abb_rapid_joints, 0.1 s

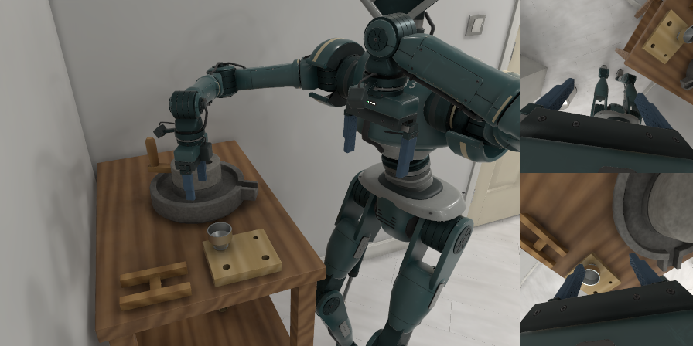R joints 82 45 -78 95 -95 97 94, 493 -228 156, 0 0 -100, -72 -69 0, 80. L joints 108 45 -71 122 -61 108 -96, 316 156 333, 0 0 -100, 0 -100 0, 110. Torso joints 434. Base. Camera 847 567 666, -49 -72 -49, -82 58 -3
T_ROB_R: MoveAbsJ [81.7,45.4,-77.5,94.5,-95.3,97.2,94.1], vmax, fine, tool0;
T_ROB_R: g_MoveTo 80.1;
T_ROB_L: MoveAbsJ [107.9,44.9,-71.4,122.1,-61.3,108.3,-95.9], vmax, fine, tool0;
T_ROB_L: g_MoveTo 110.0;
Set_torso [434.0];
Set_base [0.0,0.0,0.0];

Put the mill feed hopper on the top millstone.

T_ROB_R: MoveAbsJ [81.3,38.9,-80.0,94.2,-96.3,95.0,100.5], vmax, fine, tool0;
T_ROB_L: MoveAbsJ [108.0,44.8,-71.4,122.0,-61.3,108.4,-95.9], vmax, fine, tool0;
Set_torso [433.0];
Set_base [0.0,0.1,0.0];
